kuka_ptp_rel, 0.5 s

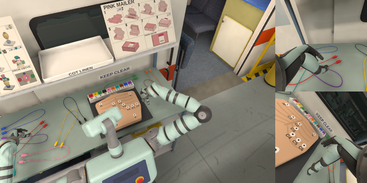R joints 76 138 -27 134 -85 68 -158, 441 -316 132, 0 0 -100, 100 0 0, 81, tips 13 -10 103, 18 89 104, 3 90 105. L joints -7 87 59 111 112 -77 82, 532 430 123, 31 -52 -80, -88 -47 -4, 12, tips 13 -22 103, 14 -57 104, 5 -37 62. Torso joints 57. Base. Camera -223 49 1096, 58 -27 -76, -44 -90 -2

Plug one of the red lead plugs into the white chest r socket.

R: PTP_REL {A1 0.56, A2 0.38, A3 -0.07, A4 -0.05, A5 0.45, A6 0.21, A7 -0.42}
L: PTP_REL {A1 10.84, A2 1.56, A3 -27.48, A4 -6.61, A5 -1.89, A6 26.78, A7 -13.02}
L: GRIP(6.2)
L: SET_thumb({thumb_x -0.4, thumb_y -4.8, thumb_z -0.2})
L: SET_index({index_x -0.6, index_y 1.7, index_z -0.3})
L: SET_middle({middle_x 0.0, middle_y 0.7, middle_z 0.1})
SET_torso({t1 -1.3})
